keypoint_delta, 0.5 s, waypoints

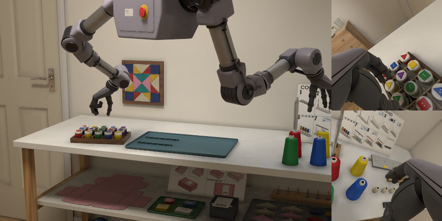R 587 347 1754, 0 100 0, 79 0 61, 96, tips 15 -12 123, 26 105 124, 5 106 125, -16 106 122, -40 102 103. L -311 466 2230, 0 100 0, 96 0 -27, 44, tips 15 -18 125, 23 -77 125, 5 -77 125, -11 -40 66, -27 -37 59. Base. Camera 610, 0 20 98, 100 0 0

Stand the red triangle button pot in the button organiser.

R500500500 L544491462503500511499502488t500501499i500500500r500500499l500499500 B500500500
